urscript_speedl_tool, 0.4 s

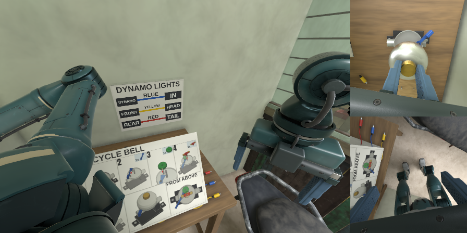R 194 252 168, 0 100 0, 79 0 -62, 110. L -494 408 207, -1 100 0, -99 -1 -13, 26. Base. Camera 589, 0 51 86, 100 0 0

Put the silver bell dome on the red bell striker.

speedl(in_tool([0.000, 0.000, 0.000, 0.00, 0.00, 0.00]), a=5) # right
rq_move(0) # right
speedl(in_tool([0.031, -0.004, 0.017, 0.00, -0.01, -0.05]), a=5) # left
rq_move(255) # left
set_base([0.000, 0.000, 0.000])
